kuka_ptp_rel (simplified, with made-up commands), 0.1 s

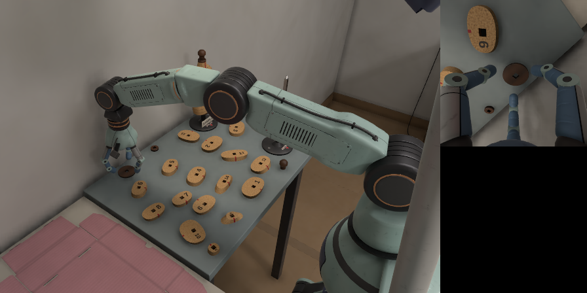R joints -4 63 38 -1 69 4, 682 47 861, 3 0 -100, 100 1 3, 65, tips 0 -40 146, 35 20 147, -35 20 147. Torso joints 261. Base. Camera 37 634 1576, 37 -70 -61, -88 -48 1

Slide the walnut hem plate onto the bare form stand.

PTP_REL {A1 0.09, A2 1.37, A3 -1.86, A4 0.01, A5 0.48, A6 -0.10}
GRIP(65.2)
